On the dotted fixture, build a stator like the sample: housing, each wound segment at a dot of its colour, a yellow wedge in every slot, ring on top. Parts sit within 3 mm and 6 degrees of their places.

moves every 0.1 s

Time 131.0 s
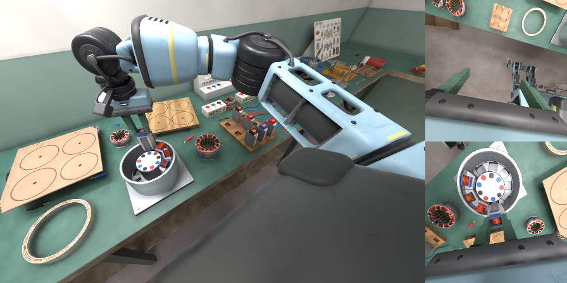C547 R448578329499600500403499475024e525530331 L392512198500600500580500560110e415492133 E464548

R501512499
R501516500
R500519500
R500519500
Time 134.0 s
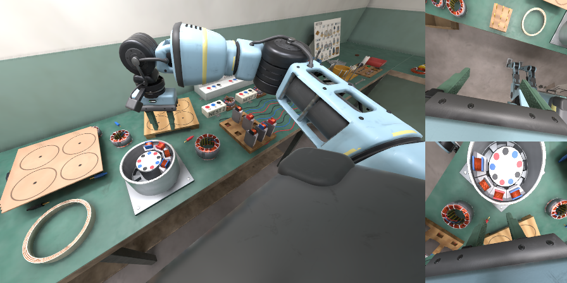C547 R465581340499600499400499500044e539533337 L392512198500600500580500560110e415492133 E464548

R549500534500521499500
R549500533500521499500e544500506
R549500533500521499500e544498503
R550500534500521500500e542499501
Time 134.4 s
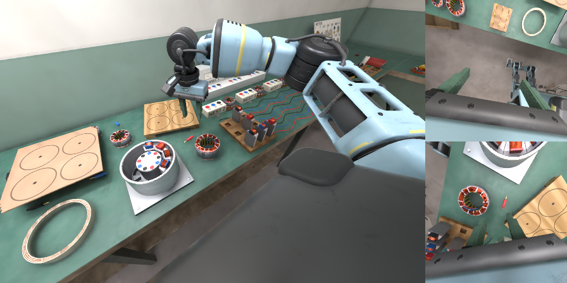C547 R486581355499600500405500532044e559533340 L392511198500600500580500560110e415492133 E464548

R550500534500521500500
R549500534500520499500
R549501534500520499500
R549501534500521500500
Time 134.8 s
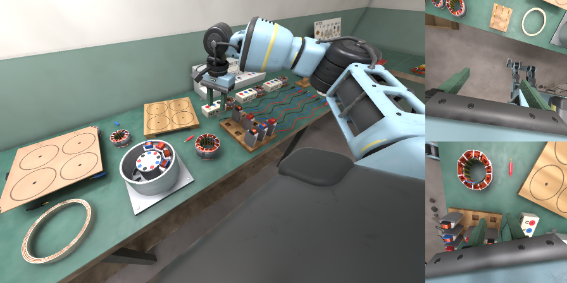C547 R508582370500600500420500560044e576534338 L392511198500600500580500560110e415492133 E464548

R548500532500520500500
R544500530500519499500e523500494
R538501526500516499500e517499495
R528503520501512499500e512501496
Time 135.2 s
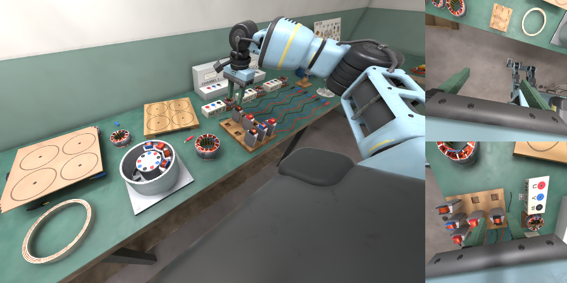C547 R526582382500600500438500579044e586535336 L392512198500600500580500560110e415492133 E464548

R520507513501508499500e507503498
R511511507500504500500e506504498
R504513503500502500500
R501509501
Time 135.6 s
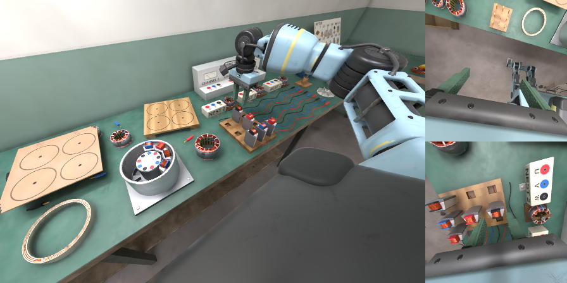C547 R531587385500600500443500582044e589536335 L392511198500600500580500560110e415492133 E464548

R499504500
hold
R500500500
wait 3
R500505500
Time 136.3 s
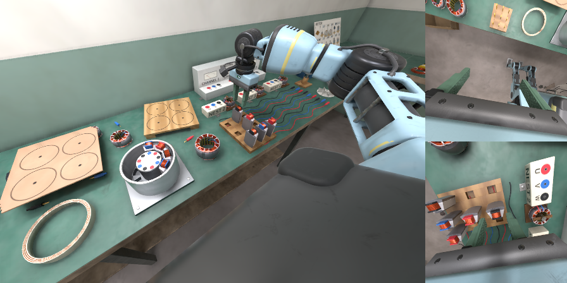C547 R531587385500600500443500582044e589537335 L392511198500600500580500560110e415492133 E464548

R501511500
R501514500
R501514500
R500513500
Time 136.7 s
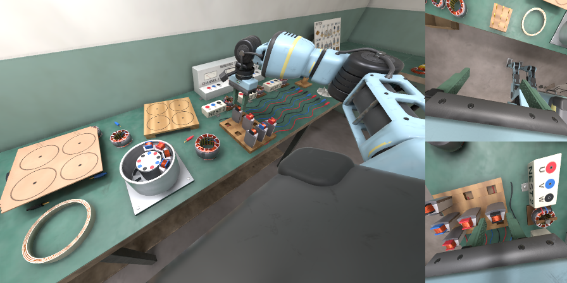C547 R531593385500600500443500582044e589539335 L392511198500600500580500560110e415492133 E464548

R500511500500500500460
R500506500500500500460
R500501500500500500464
hold
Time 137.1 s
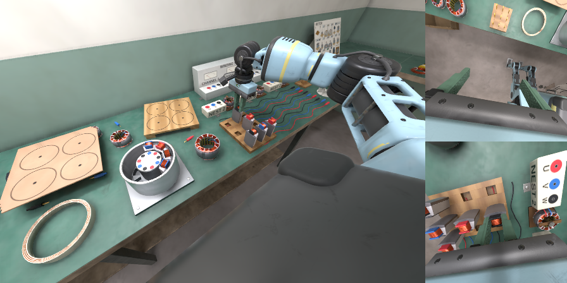C547 R531595385500600500443500582024e589540335 L392511198500600500580500560110e415492133 E464548

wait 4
R500498500
R500491500
R500482500
R499469500
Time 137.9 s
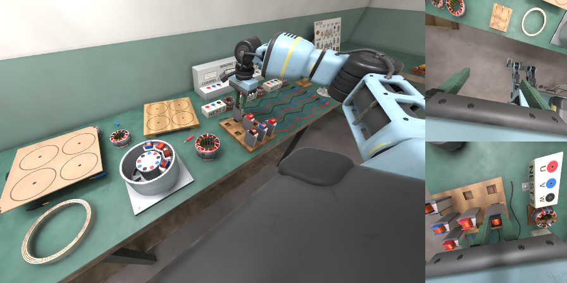C547 R531591385500600500443501582024e589539335 L392511198500600499580501560110e415492133 E464548

R499458500
R499448499
R495445496500501501500e494478499
R478457485500508501500
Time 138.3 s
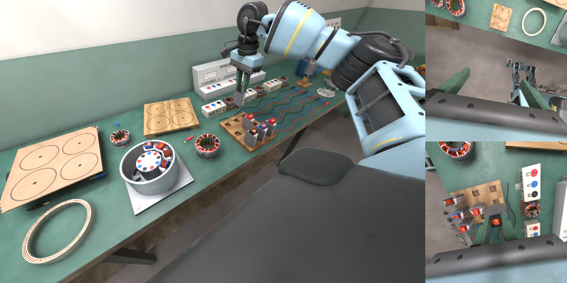C547 R529570384499600500445500584024e587532335 L392512198500600499580501560110e415492133 E464548

R460475474500515500500
R451491467500518499500
R449496466500519500500
R450499466500520500500e472494504
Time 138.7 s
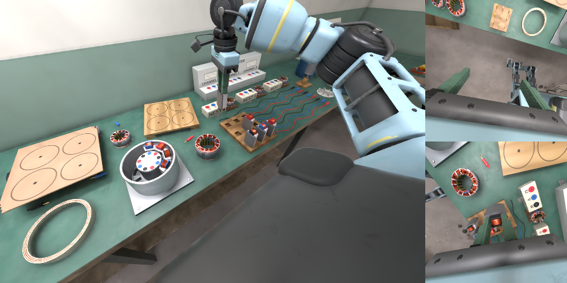C547 R508566370500600500470500595024e577528337 L392512198500600499580501560110e415492133 E464548

R450499465500520500500e468491503
R450498465500519500500e465492502
R449497466500520500500e461494501
R449498466500520501500e459494499
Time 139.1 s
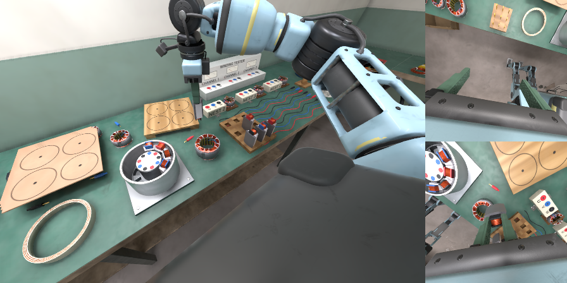C547 R489566356501600500496500600024e562525338 L392512198500600499580501560110e415492133 E464548

R450499465500520501500e458492496
R451499465500520500500e456492493
R450497466500519500500e452493490
R450497466500519500500e452495487
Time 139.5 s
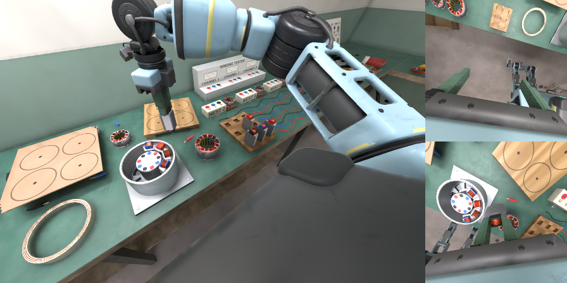C547 R464566339500600500529500596024e542522335 L392512198500600499580501560110e415492133 E464548

R451498467500520500500e454494483
R454499469500518500500e456494480
R459499472500516500500
R469499478500512501500
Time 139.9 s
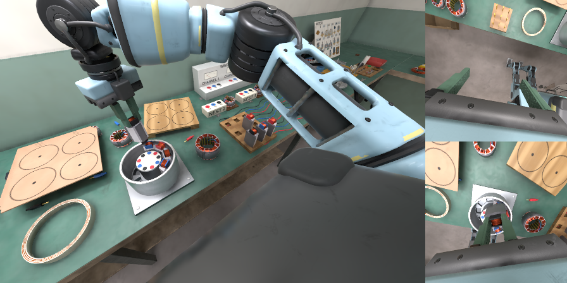C547 R445566326500600500553500585024e522520327 L392511198500600499580500560110e415492133 E464548

R480501485500508501500
R489506492500505500500
R494509497
R498507499500501500500
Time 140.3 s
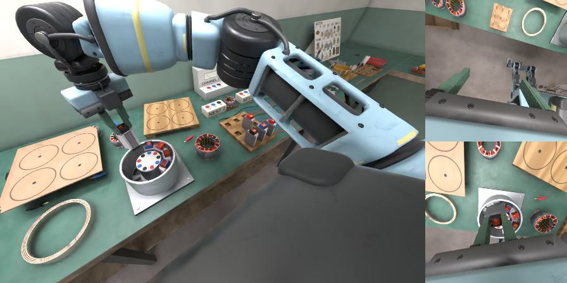C547 R440569323500600500558500581024e516521324 L392511198500600499580500560110e415492133 E464548

R500503499
R501500500
hold
hold
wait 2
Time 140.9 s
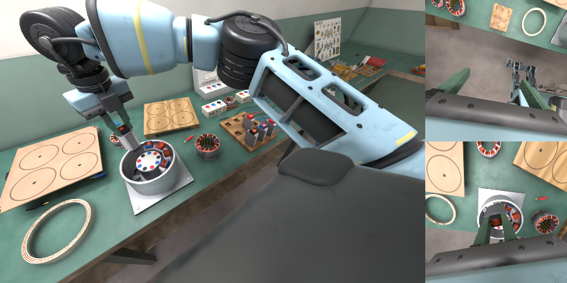C547 R440570323500600500558500581024e516522324 L392511198500600500580500560110e415492133 E464548

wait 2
R500504499
R500509498
R501511498
R501509499
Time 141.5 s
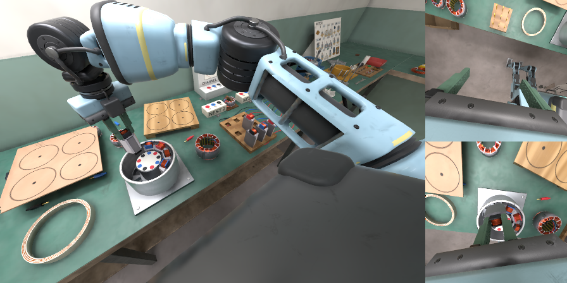C547 R440574322500600500558500581024e517524325 L392511198500600500580500560110e415492133 E464548

R500508500
R500508500
R500510500
R501512500
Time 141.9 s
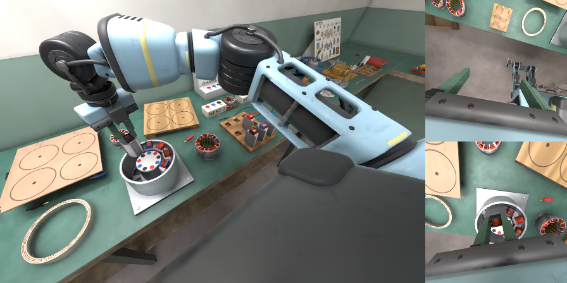C547 R440579323500600500558500581024e517526325 L392511198500600500580500560110e415492133 E464548

R501515500
R501519500
R500519500
R500516500
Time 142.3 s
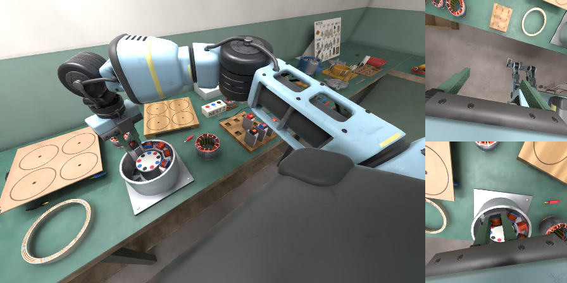C547 R440586323500600500558500581024e517531326 L392511198500600500580500560110e415492133 E464548

R500511499
R500507499
R500505500
R500504500
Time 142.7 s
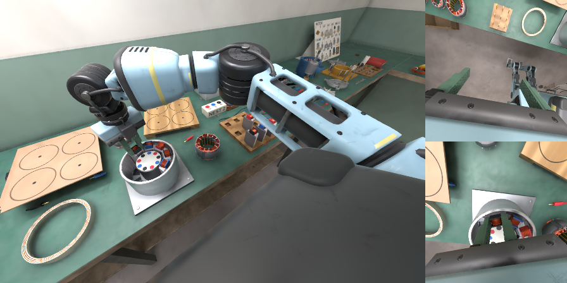C547 R440592323500600500558500581024e517533327 L392511198500600500580500560110e415492133 E464548

R500502500
hold
hold
R500500500500500500510
R500500500500500500505
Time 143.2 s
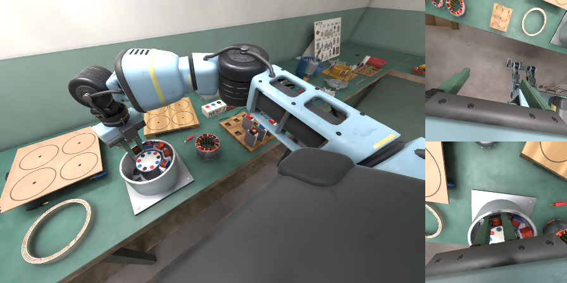C547 R440593323500600500558500581024e516534327 L392511198500600500580500560110e415492133 E464548

hold
hold
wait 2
R501496500
R500489500
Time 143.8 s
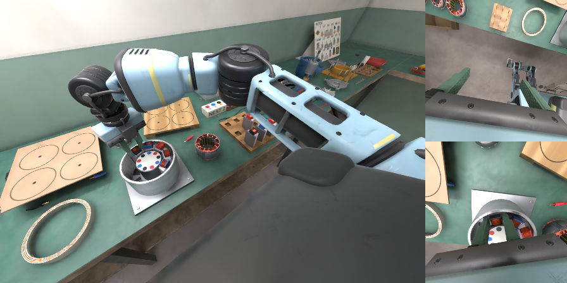C547 R440592323500600500558500581029e517533327 L392511198500600500580500560110e415492133 E464548

R504480501500499500515
R511473504500496500500
R524476512500492500500
R540487519500486500500
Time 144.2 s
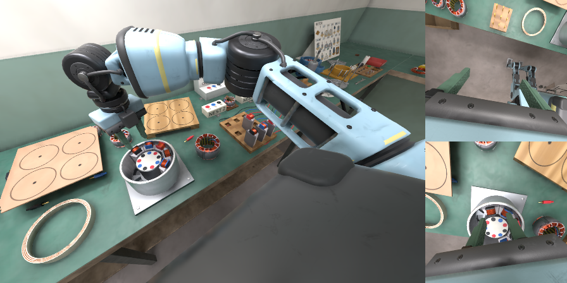C547 R445582325500600500553500585044e522528329 L392511198500600500580500560110e415492133 E464548

R550496524500483500500e551496521
R554499525500482500500e552497518
R554500525500481500500
R554501525500481499500
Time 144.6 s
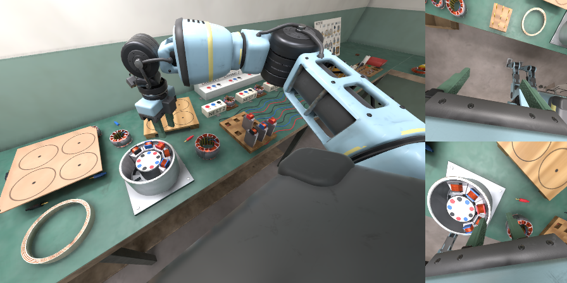C547 R465581334500600500532500595044e545528337 L392511198500600500580500560110e415492133 E464548

R553499525500481500500
R553501525500481499500
R554500526500482499500
R553500525500482500500e549503496
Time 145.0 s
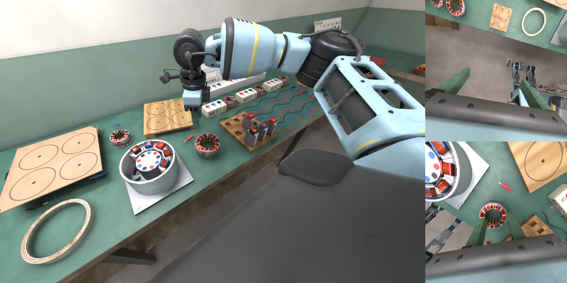C547 R492581347500600500500500600044e568530339 L392511198500600500580500560110e415492133 E464548

R554500525500481500500e547503493
R554500525500481499500e546505490
R554502525500481499500e541507489
R553500526500481500500e539507487
